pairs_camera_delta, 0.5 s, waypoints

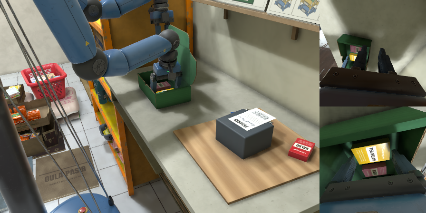R 24 -70 1145, -4 72 69, -94 22 -28, 91. L 17 -302 1282, 8 96 28, 93 -17 31, 31. Base. Camera 1401, -6 -87 -48

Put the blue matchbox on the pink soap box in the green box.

R: position x=+15 y=-19 z=-103 rotation rx=-0.3 ry=+1.2 rz=+0.2 grip=-4 | L: position x=+0 y=+0 z=+0 | base forward=+0 left=+0 turn_left=+0.0
